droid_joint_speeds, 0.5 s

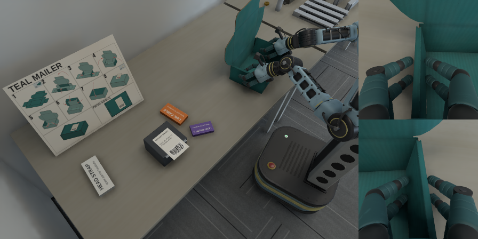R joints -9 19 -41 108 -33 -65 149, 432 -132 786, 71 -14 -69, -13 -99 8, 29, tips 18 -23 130, 19 23 130, -19 26 131, -19 -28 131. L joints -13 15 -35 111 -27 -56 136, 437 109 798, 72 0 -69, -1 -100 0, 17, tips 19 17 128, 19 -16 128, -19 -17 128, -19 20 129. Torso joints 746. Base. Camera 221 946 1619, 33 -48 -81, -83 -56 -1

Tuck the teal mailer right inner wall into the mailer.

[-0.02, 0.14, 0.05, 0.08, 0.21, 0.16, -0.06, 0.67, 0.000, -0.005, 0.001, 0.000, 0.005, 0.000, 0.000, 0.003, 0.001, 0.000, -0.002, -0.001, 0.03, -0.05, -0.01, -0.11, -0.08, 0.01, 0.02, 0.68, 0.000, 0.013, 0.004, 0.000, -0.015, 0.004, 0.000, -0.014, 0.004, 0.000, 0.021, 0.005, 0.000, 0.000, 0.000, 0.000]
